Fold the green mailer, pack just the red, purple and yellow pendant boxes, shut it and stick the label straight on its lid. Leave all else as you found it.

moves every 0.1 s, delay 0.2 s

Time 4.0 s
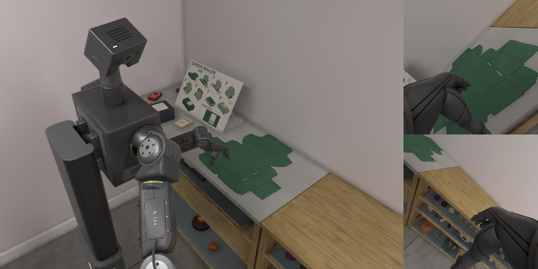C536 R568714359500600500579500562080t513490603i518589604m503590605r489590602l476588586e478676354 L521737526500600500421500438081t513510603i518411604m503410605r489410602l476412586e430713507

hold
hold
L499501503499501500500
L499505510498504500500e498500514
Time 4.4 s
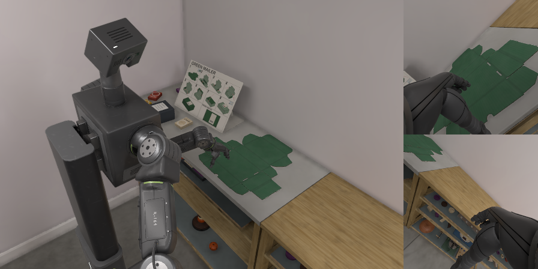C536 R567714359500600500579500562080t513490603i518589604m503590605r489590602l476588586e478676354 L521737526500600500421500438081t513510603i518411604m503410605r489410602l476412586e430713507

L497509522497508500500e495499529
L495511536495511500500e491497545
L492509550492512499500e487493557
L490502563490512497500e484487567
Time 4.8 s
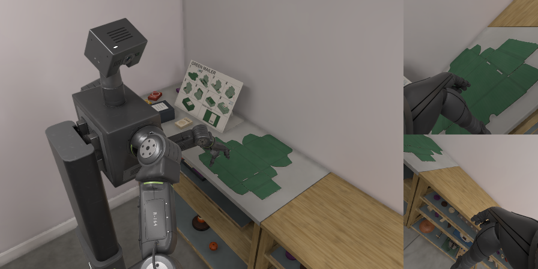C536 R568715359500600500579500562080t513490603i518589604m503590605r489590602l476588586e478676354 L521739530499600498418498443081t513510603i518411604m503410605r489410602l476412586e429713512

L487490572489511494500e480479572
L484476578489508492500e477472572
L483462579489505489500e476467567
L482453576490503487500e476465559
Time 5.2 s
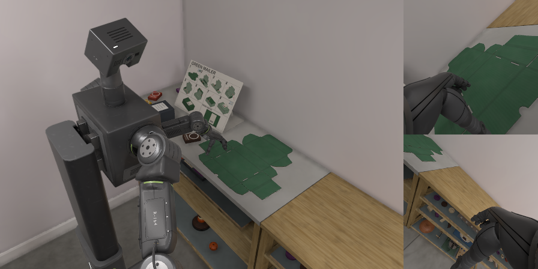C536 R567714359500600500579500562080t513490603i518589604m503590605r489590602l476588586e478676354 L518739552502599486410496457081t513510603i518411604m503410605r489410602l476412586e424709534

L483450566492501487500e477466548
L485454552494500488500e481470536
L488465535496499491500e486479523
L493480519
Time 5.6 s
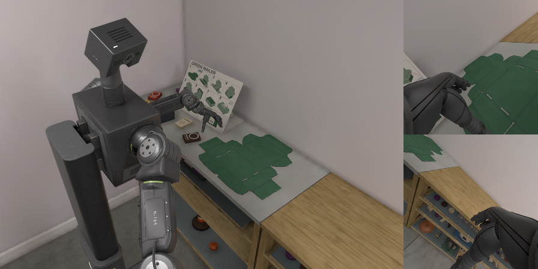C536 R567714359500600500579500562080t513490603i518589604m503590605r489590602l476588586e478676354 L513723577515596475408504460081t513510603i518411604m503410605r489410602l476412586e415697556

hold
hold
hold
hold
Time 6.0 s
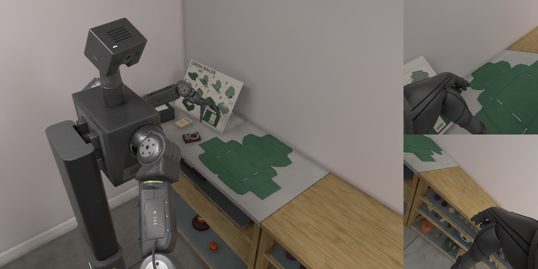C536 R567714359500600500579500562080t513490603i518589604m503590605r489590602l476588586e478676354 L511716584521594473409509459081t513510603i518411604m503410605r489410602l476412586e412692562

hold
L498499500
L498499500
L497498500
hold
L497499500
hold
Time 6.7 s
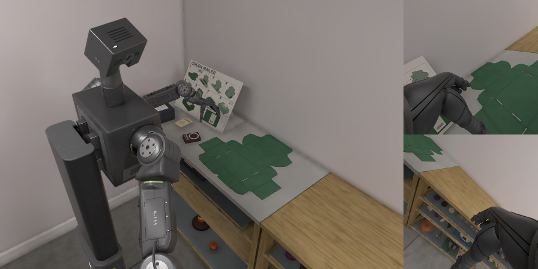C536 R567714359500600500579500562080t513490603i518589604m503590605r489590602l476588586e478676354 L511716584521594473409509459081t513510603i518411604m503410605r489410602l476412586e412692562

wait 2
R499500501
R501503506501501500500
R505510515504502500500
R511517528507503500500e508517511
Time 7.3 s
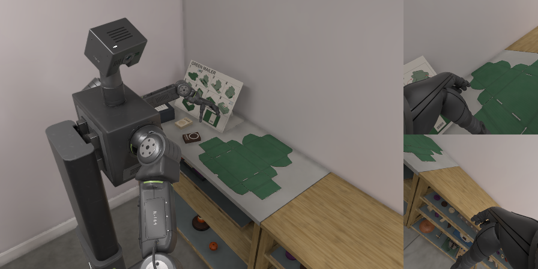C536 R568715359500600500579500562080t513490603i518589604m503590605r489590602l476588586e478676354 L511716584521594473409509459081t513510603i518411604m503410605r489410602l476412586e411692562

R517524542510504499500e513526518
R524527559512505499500e518532524
R529526576515505499500e523534530
R534521594517504498500e529536537
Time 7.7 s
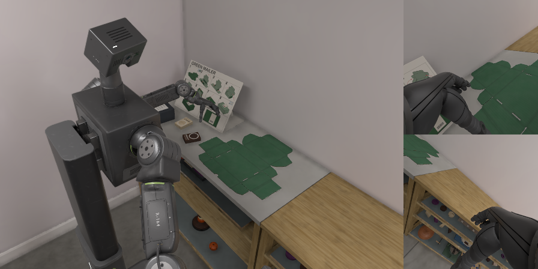C536 R571720368500600507581496559080t513490603i518589604m503590605r489590602l476588586e481681358 L511716584521594473409509459081t513510603i518411604m503410605r489410602l476412586e411692562

R537512611519502497500e535535544
R533505628519498499500e541531549
R520501641516492504500
R504497645511487508500
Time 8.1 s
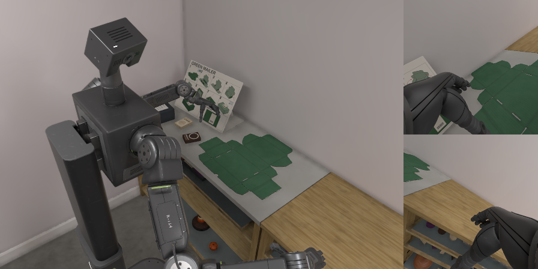C536 R583729400502596526583484553080t513490603i518589604m503590605r489590602l476588586e491693370 L511716584521594473409509459081t513510603i518411604m503410605r489410602l476412586e411692562

R491490640507484510500e547507553
R483483629503484508500e545499551
R478479615500485505500e543493547
R476477599497487503500e539489543
